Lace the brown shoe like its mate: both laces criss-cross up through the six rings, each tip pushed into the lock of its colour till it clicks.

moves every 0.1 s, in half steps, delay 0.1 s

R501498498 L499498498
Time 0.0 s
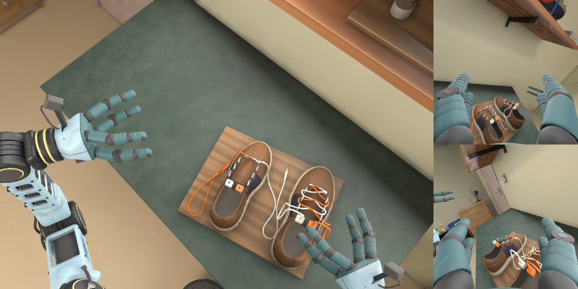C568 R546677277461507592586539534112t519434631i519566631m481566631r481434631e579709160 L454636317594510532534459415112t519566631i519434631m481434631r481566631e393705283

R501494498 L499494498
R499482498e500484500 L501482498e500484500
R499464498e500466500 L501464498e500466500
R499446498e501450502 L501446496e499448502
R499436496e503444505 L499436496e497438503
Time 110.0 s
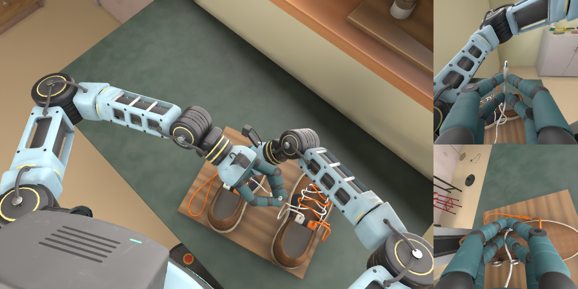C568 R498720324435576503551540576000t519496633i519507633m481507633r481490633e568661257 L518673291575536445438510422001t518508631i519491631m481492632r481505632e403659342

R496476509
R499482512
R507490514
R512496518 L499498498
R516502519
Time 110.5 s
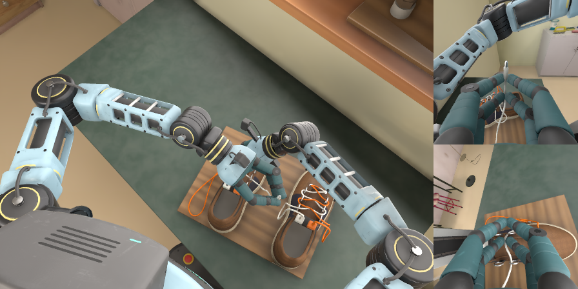C568 R497717327435576503551540576000t519496633i519507633m481507633r481490633e568659258 L517674292575536445438510422001t518508631i519491631m481492632r481505632e402659342

R515506514 L499494496
R514512508 L500490492
R513516499 L501486490
R514520493 L501484488
R513522489500500500500 L503484488
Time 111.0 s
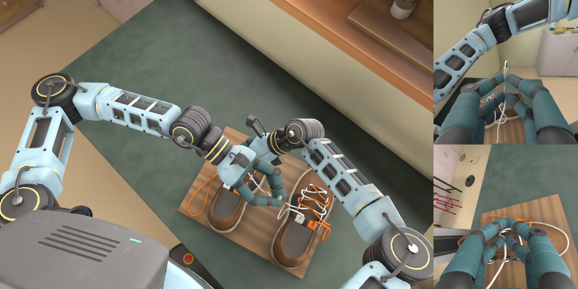C568 R500719329435576503550540576000t519496633i519507633m481507633r481490633e567660259 L517673291575536445438510422001t518508631i519491631m481492632r481505632e403659342

R511522489 L503482488
R509520488 L503484490
R507518487 L503484490
R507516489 L501486490
R504512491 L500488492
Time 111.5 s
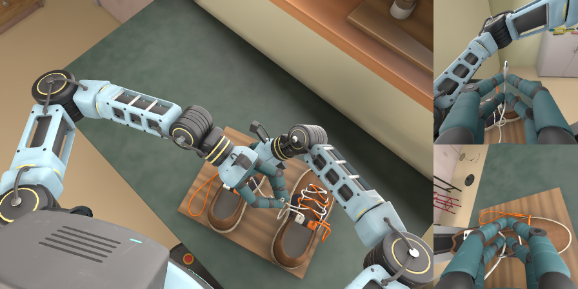C568 R503723327435576503550541576000t519496633i519507633m481507633r481490633e567662257 L518670290575536445438510422001t518508631i519491631m481492632r481505632e404657342

R504508493 L500490494
hold
hold
R499500498
hold
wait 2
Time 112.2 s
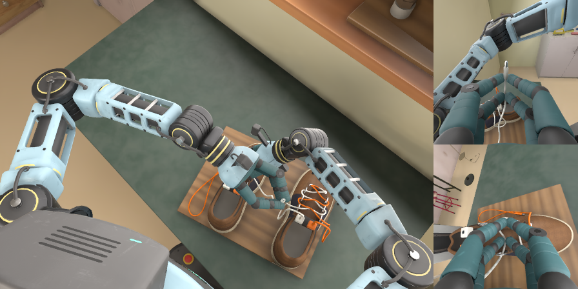C568 R503725326435576503550541576000t519496633i519507633m481507633r481490633e568663256 L518668289575536445438510422001t518508631i519491631m481492632r481505632e405656343

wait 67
R497498495 L495500497
R494498492 L490502497
R489498489 L482506497
R485496486 L477508500
R483496485 L473510501
R481494485 L471510501
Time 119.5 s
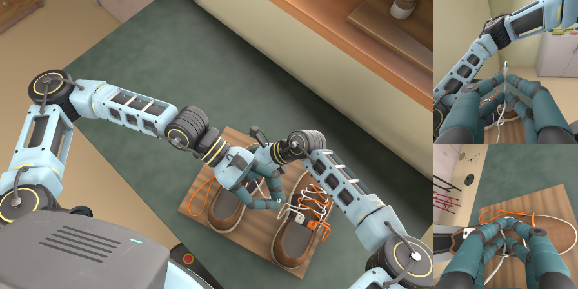C568 R502724325435576503550540576000t519496633i519507633m481507633r481490633e568663256 L516669289575536445438510422001t518508631i519491631m481492632r481505632e402656342

R480494489 L471510499
R480494491 L473510499
R479494494 L473510499
R481496495 L473510501
R482494497 L471512501
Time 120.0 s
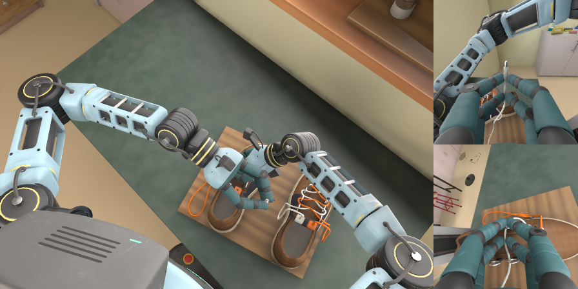C568 R498723323435576503551540576000t519496633i519507633m481507633r481490633e568663256 L510671290575536445438510422001t518508631i519491631m481492632r481505632e397658341

R484494500e495492511 L471510499
R485492500 L475510500
R489490501 L480510499
R493486502 L487508501
R496484501 L494506500
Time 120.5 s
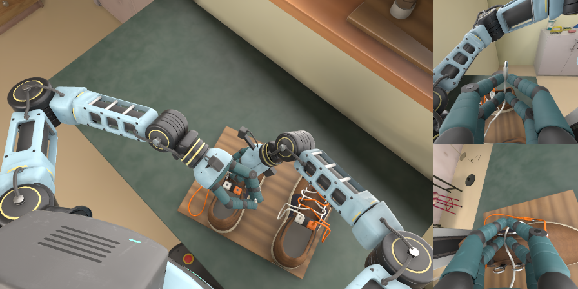C568 R495722324435576503550541576000t519496633i519507633m481507633r481490633e568661257 L505674290575536445438510422001t518508631i519491631m481492632r481505632e391659339

R498482501 L498506501
R498482501
R497482503 L500504500
R495482505 L500504500
R495486505 L498504499
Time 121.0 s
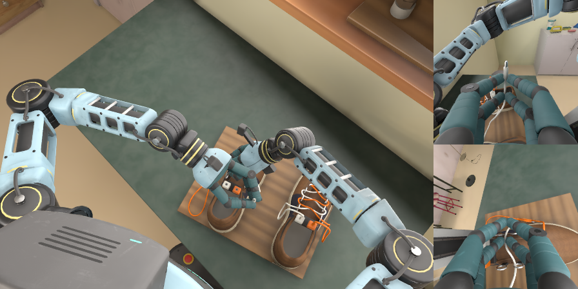C568 R495719324435576503550540576000t519496633i519507633m481507633r481490633e568660258 L505675291575536445438510422001t518508631i519491631m481492632r481505632e390659339

R495488503 L498504499
R498492501
hold
hold
hold
hold
